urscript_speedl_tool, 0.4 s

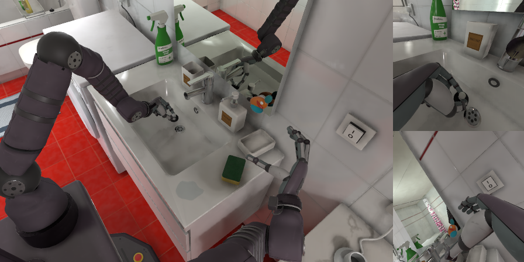R 207 574 425, -38 10 92, 84 -39 39, 114, tips 15 -24 137, 21 109 141, 4 109 141, -13 110 136, -28 111 118. L -98 863 801, 64 77 7, 11 0 -99, 5, tips 15 -26 139, 15 -55 140, 7 -38 65, -9 -36 57, -23 -35 52. Camera 919, 1 77 64, 100 -1 0

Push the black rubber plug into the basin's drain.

speedl(in_tool([0.000, 0.000, 0.000, 0.00, 0.00, 0.00]), a=5) # right
rq_move(0) # right
set_thumb([0.000, 0.000, 0.000]) # right
set_index([0.000, 0.000, 0.000]) # right
set_middle([0.000, 0.000, 0.000]) # right
set_ring([0.000, 0.000, 0.000]) # right
set_little([0.000, 0.000, 0.000]) # right
speedl(in_tool([0.016, 0.067, 0.046, 0.00, 0.00, 0.00]), a=5) # left
rq_move(255) # left
set_thumb([0.000, 0.000, 0.000]) # left
set_index([0.000, 0.000, 0.000]) # left
set_middle([0.000, 0.000, 0.000]) # left
set_ring([0.000, 0.000, 0.000]) # left
set_little([0.000, 0.000, 0.000]) # left
